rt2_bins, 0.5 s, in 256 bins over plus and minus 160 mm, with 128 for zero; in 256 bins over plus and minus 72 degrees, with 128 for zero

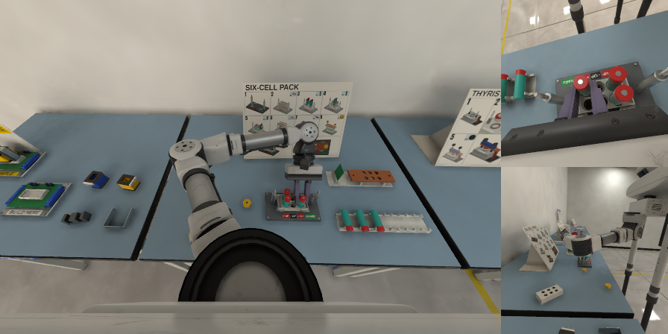R 505 -172 877, -70 1 -71, 2 100 -1, 20. Base. Head 0 53. Camera 244 0 1410, 60 0 -80, 0 -100 0

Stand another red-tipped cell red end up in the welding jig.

0 128 128 127 128 128 128 182 128 128 128 128 128
